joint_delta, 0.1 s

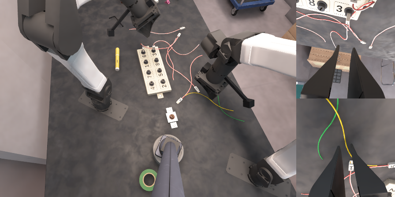R joints 50 13 108 55 89 -20, 258 -81 40, 2 6 -100, -94 33 0, 16. L joints -1 -8 114 51 63 -47, 362 255 124, 35 -45 -82, 79 62 -1, 20. Camera -105 25 593, 40 19 -90, 43 -90 0

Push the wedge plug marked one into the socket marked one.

L499497500500496497499
